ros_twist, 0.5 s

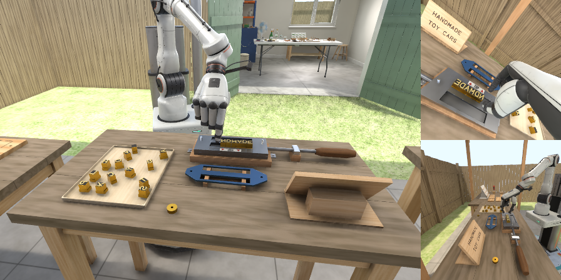R 562 128 941, 6 -2 -100, 94 -33 6, 18, tips 22 39 177, 22 94 178, 10 63 91, -14 59 84, -32 58 74. Base. Camera 1246 -39 1294, -86 17 -47, 20 98 -1

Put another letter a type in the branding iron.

twist: {linear: {x: -0.025, y: -0.159, z: 0.012}, angular: {x: 0.00, y: 0.01, z: 0.45}}
gripper: {position: 0.022}
thumb: {thumb_x: 0.000, thumb_y: 0.000, thumb_z: 0.000}
index: {index_x: 0.000, index_y: 0.000, index_z: 0.000}
middle: {middle_x: -0.001, middle_y: -0.002, middle_z: 0.018}
ring: {ring_x: 0.000, ring_y: -0.003, ring_z: 0.013}
little: {little_x: 0.003, little_y: -0.003, little_z: 0.012}
cmd_vel: {linear: {x: 0.000, y: 0.000}, angular: {z: 0.000}}
